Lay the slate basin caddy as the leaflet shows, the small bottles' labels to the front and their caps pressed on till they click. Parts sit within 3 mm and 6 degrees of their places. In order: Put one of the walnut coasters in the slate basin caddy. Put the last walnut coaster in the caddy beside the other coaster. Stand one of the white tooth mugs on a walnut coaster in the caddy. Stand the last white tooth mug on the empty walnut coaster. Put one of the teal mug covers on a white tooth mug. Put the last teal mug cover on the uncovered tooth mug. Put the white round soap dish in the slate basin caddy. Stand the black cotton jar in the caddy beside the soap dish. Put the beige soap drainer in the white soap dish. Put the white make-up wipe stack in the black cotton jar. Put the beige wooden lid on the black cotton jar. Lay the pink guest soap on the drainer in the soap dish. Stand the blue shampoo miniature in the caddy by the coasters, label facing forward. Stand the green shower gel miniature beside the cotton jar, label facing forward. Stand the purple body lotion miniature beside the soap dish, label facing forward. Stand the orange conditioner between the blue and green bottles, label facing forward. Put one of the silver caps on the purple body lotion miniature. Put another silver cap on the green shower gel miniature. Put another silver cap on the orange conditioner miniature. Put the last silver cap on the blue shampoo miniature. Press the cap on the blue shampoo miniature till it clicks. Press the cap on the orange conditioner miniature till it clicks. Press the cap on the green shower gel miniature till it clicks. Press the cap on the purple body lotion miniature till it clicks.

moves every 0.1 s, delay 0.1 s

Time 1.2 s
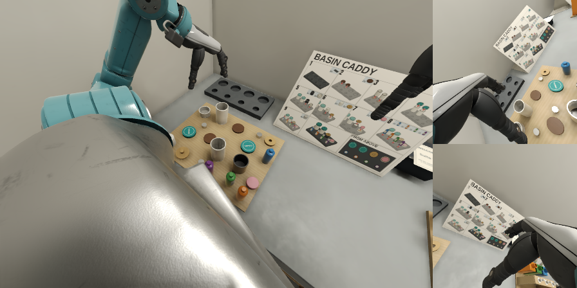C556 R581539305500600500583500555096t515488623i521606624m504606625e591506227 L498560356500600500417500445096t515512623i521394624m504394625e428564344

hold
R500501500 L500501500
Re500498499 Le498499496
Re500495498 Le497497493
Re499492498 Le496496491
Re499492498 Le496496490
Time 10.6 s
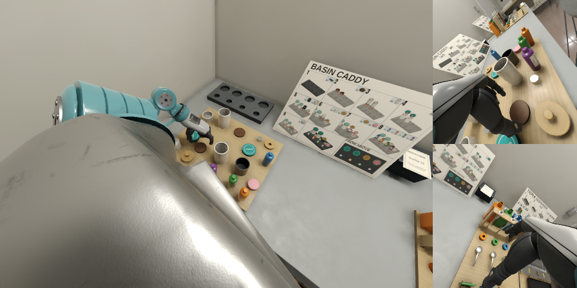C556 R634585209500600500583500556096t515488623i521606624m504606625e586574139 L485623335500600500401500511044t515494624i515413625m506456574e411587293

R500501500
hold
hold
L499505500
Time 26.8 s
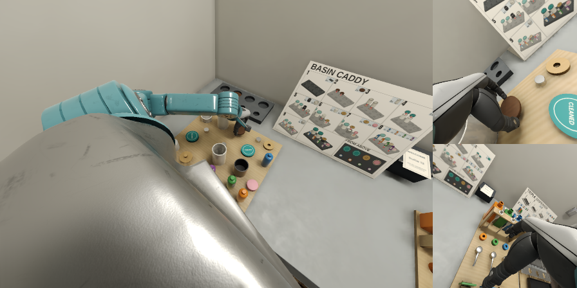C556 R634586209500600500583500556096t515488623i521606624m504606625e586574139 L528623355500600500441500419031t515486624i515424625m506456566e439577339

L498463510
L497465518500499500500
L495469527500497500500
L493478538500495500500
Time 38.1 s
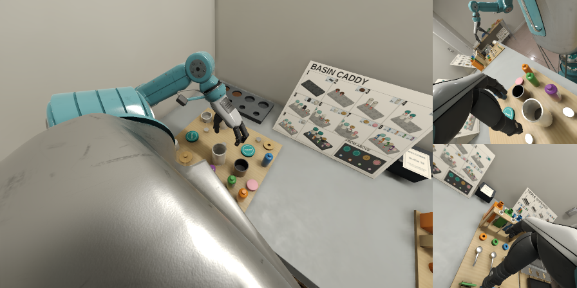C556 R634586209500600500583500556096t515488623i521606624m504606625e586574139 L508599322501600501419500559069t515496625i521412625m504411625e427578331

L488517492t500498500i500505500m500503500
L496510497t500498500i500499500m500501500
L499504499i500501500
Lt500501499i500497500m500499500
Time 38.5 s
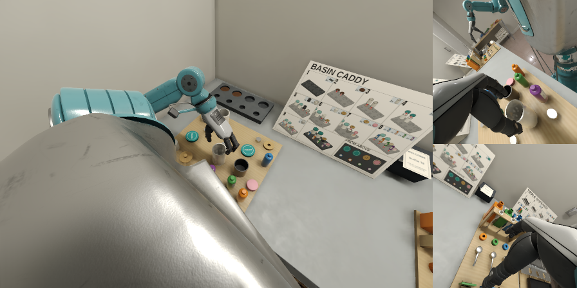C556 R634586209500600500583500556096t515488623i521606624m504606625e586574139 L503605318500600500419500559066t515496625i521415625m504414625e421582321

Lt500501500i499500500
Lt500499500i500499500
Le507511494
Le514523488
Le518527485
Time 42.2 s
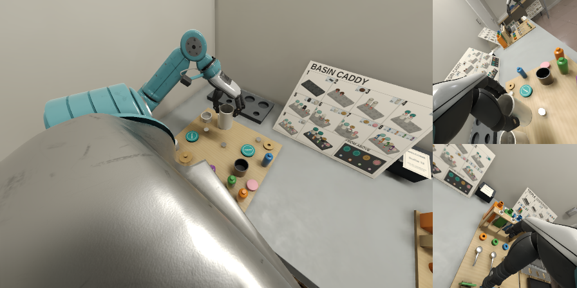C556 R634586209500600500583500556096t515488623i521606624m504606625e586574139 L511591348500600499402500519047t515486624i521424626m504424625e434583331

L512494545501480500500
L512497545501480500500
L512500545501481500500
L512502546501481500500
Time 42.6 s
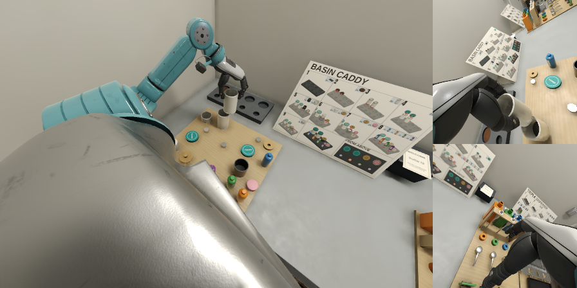C556 R634586209500600500583500556096t515488623i521606624m504606625e586574139 L516589368500600499400500490047t515486624i521424626m504424625e438578337

L512503546501480500500
L512506545501480500500
L512508545501480500500e523499508
L513511545501481500500
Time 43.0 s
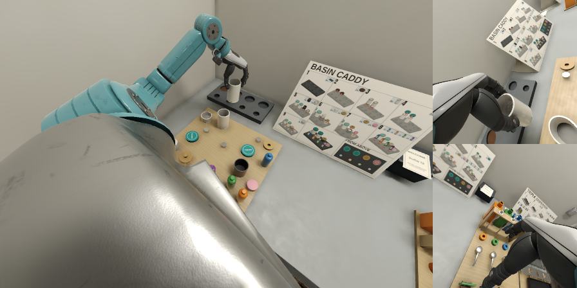C556 R634586209500600500583500556096t515488623i521606624m504606625e586574139 L521591387500600499407499462047t515486624i521424626m504424625e445574343

L514513546501482500500
L513515548501482500500
L513517548501482500500
L513519546501482500500
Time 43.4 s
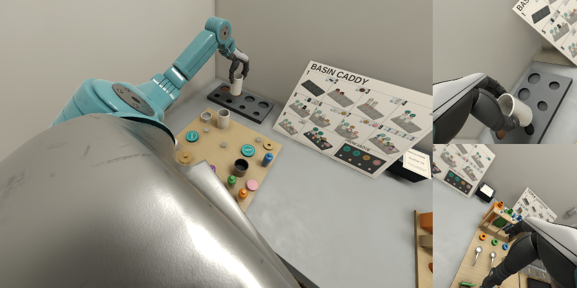C556 R634586209500600500583500556096t515488623i521606624m504606625e586574139 L526596407500600499421499439047t515486624i521424626m504424625e457573346

L512521539502481500500
L510521530502482500500
L506520518501488500500
L503518508
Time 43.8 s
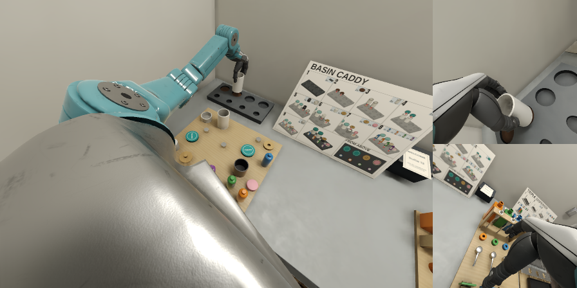C556 R634586209500600500583500556096t515488623i521606624m504606625e586574139 L530603421500600499438500422047t515486624i521424626m504424625e471570348

L502512502
hold
L501501500501500500500
L500500500
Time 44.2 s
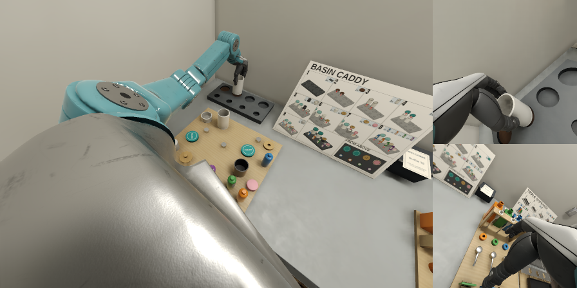C556 R634586209500600500583500556096t515488623i521606624m504606625e586574139 L531608424500600500441500419047t515486624i521424626m504424625e474571347

hold
L500500500
L501502500
L501504500501500501500
L500505499
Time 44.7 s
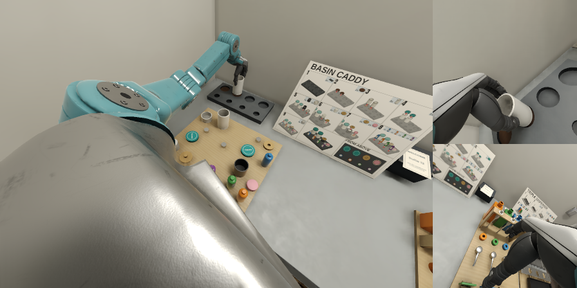C556 R634586209500600500583500556096t515488623i521606624m504606625e586574139 L531609424500600500441501419047t515486624i521424626m504424625e474571347

L500505499
L500505500
L500505500
L500505500
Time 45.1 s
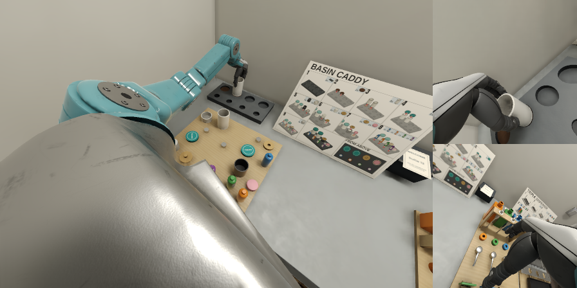C556 R634586209500600500583500556096t515488623i521606624m504606625e586574139 L531611424499600501441501419047t515486624i521424626m504424625e474572347

L500504500
hold
hold
hold
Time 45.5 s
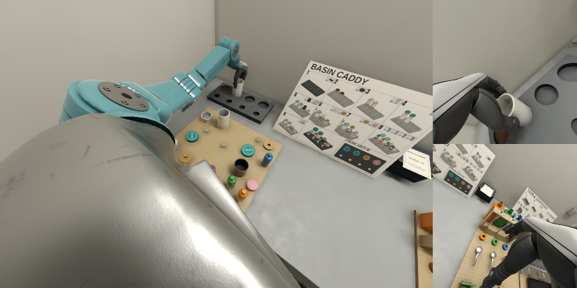C556 R634586209500600500583500556096t515488623i521606624m504606625e586574139 L531613424499600501441501419047t515486624i521424626m504424625e474572346

L500500500t500489499i500508499m500504499
Lt500499500i500501500m500501500
Lt500501500i500499500m500499500
Lt500501500i500498500m500498500
Lt500501500i500498500m500497500
Lt500502500i500497500m500497500
Lt500507500i500492500m500493500
Lt500505500i500493500
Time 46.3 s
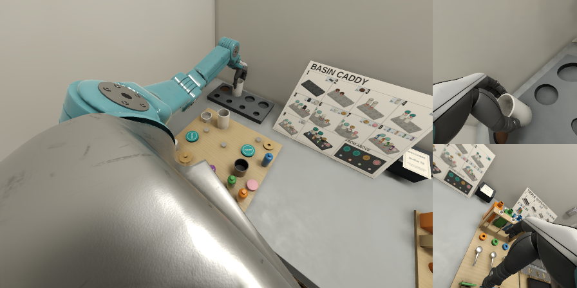C556 R634586209500600500583500556096t515488623i521606624m504606625e586574139 L531613424499600501441501419053t515489625i521421626m503421626e474572346

Lt500502500
Li500499500m501498500
hold
L500499500
hold
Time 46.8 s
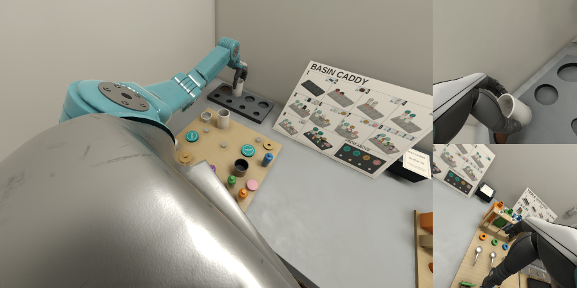C556 R634586209500600500583500556096t515488623i521606624m504606625e586574139 L531613424499600501441501419063t515492625i521414626m504414625e474572346

hold
L500495500
L500486500
L501477498500502500500t500502500i500498500m500498500
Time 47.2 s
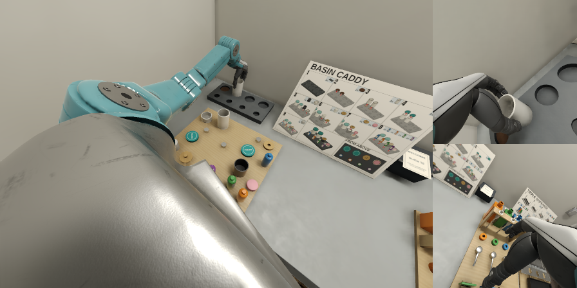C556 R634586209500600500583500556096t515488623i521606624m504606625e586574139 L531611424499600501441501419063t515492625i521414626m504414625e474572347

L502472493500505500500
L505470483500509500500t500501500
L509471471499512500500
L512474461499513500500
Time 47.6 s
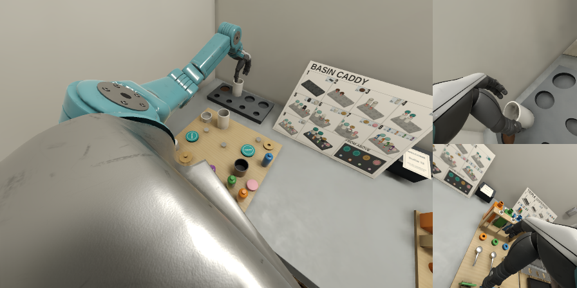C556 R634586209500600500583500556096t515488623i521606624m504606625e586574139 L532599419499600502434501425066t515494625i521413626m504413625e472570348

L514475456499512500500
L514477455499511500500
L514479457499510499500
L512483464498508499500
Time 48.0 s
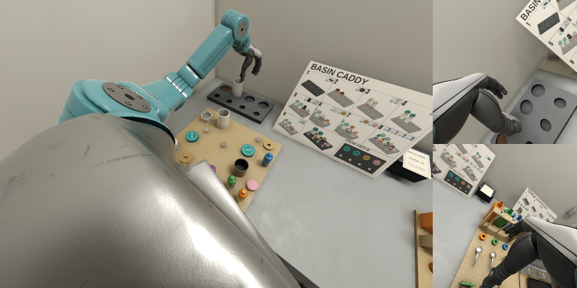C556 R634586209500600500583500556096t515488623i521606624m504606625e586574139 L538589401500600501422501437066t515494625i521413626m504413625e468572347

L508487474498506500500
L505492484499504500500
hold
L501500499499501500500
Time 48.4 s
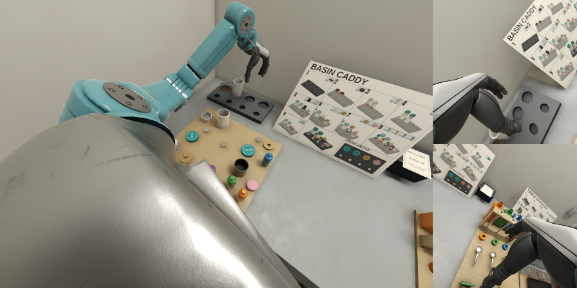C556 R634586209500600500583500556096t515488623i521606624m504606625e586574139 L541584391500600500417500444066t515494625i521413626m504413625e467573347

hold
hold
L495503495500499500500
L488506490500498500500
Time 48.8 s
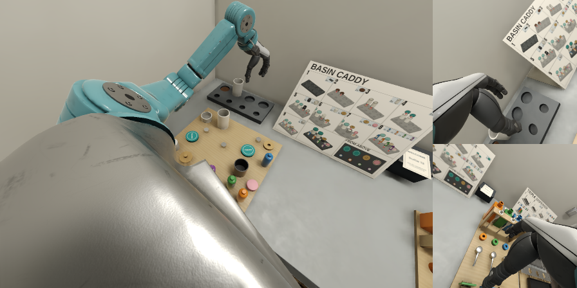C556 R634586209500600500583500556096t515488623i521606624m504606625e586574139 L541584391500600500417500444066t515494625i521413626m504413625e468573347

L479511485500497500500
L472514480500496500500
L468517476500496500500
L466519474500496500500
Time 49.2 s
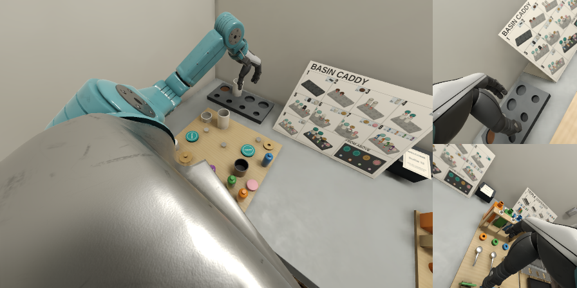C556 R634586209500600500583500556096t515488623i521606624m504606625e586574139 L531589383501600500420500440066t515494625i521413626m504413625e457577344

L465520474500496501500
L466521474500496501500
L469522476499495501500
L473521480499494501500
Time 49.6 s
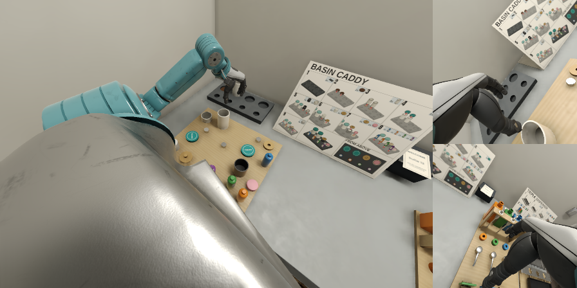C556 R634586209500600500583500556096t515488623i521606624m504606625e586574139 L517598373501600501424501435066t515494625i521413626m504413625e440583335

L482519487
L491515493500498500500
L497509498
L499503499499499501500
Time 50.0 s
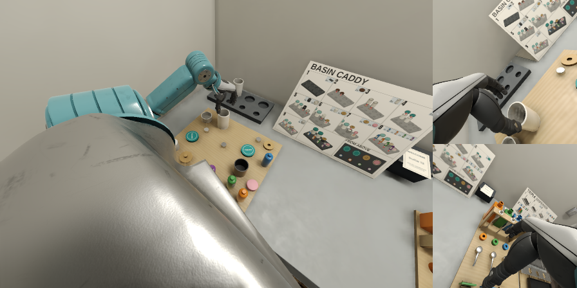C556 R634586209500600500583500556096t515488623i521606624m504606625e586574139 L510605368501600500427501431066t515494625i521413626m504413625e433588325

hold
L500500500500500500500
hold
hold
